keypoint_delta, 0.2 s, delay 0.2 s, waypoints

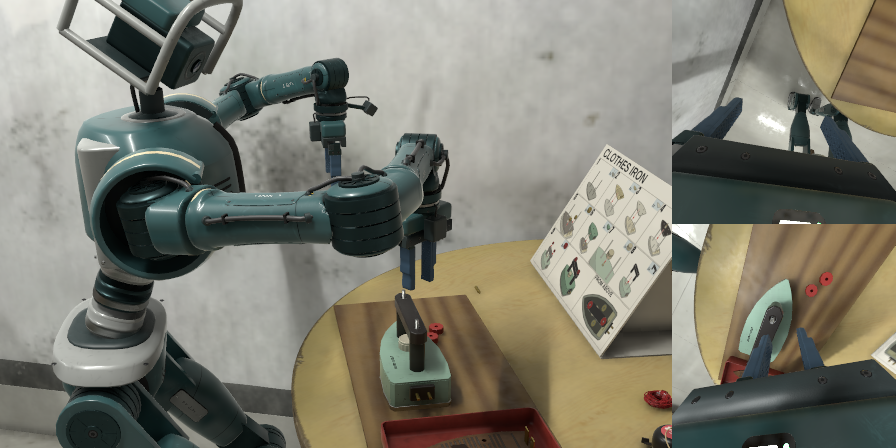R 115 519 1141, -1 100 0, 73 0 68, 36. L -22 458 1538, 0 100 1, 10 1 -99, 110. Base. Camera 1467, -1 35 94, 100 4 0

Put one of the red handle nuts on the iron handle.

R531500574554501484444500516 L499500501502500498502502498 B500500500
